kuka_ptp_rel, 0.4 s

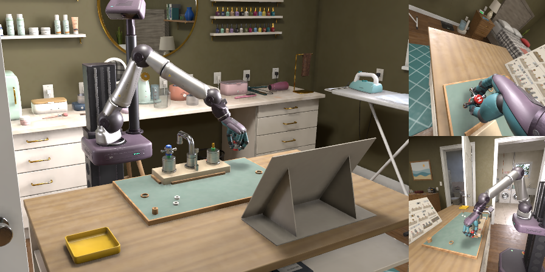R joints -43 30 2 87 2 28 -2, 462 434 96, -6 -1 -100, 70 71 -5, 18, tips 15 30 124, 24 61 126, 6 65 123, -10 43 56, -22 42 51. Torso joints 574. Base. Camera 2002 -533 674, -85 45 -28, 47 89 1

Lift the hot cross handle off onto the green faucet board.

PTP_REL {A1 0.07, A2 3.17, A3 0.32, A4 0.99, A5 0.30, A6 -3.93, A7 -0.20}
GRIP(3.3)
SET_thumb({thumb_x 0.0, thumb_y -2.2, thumb_z 0.7})
SET_index({index_x -0.1, index_y 1.1, index_z 0.2})
SET_middle({middle_x 0.2, middle_y 1.5, middle_z 0.8})
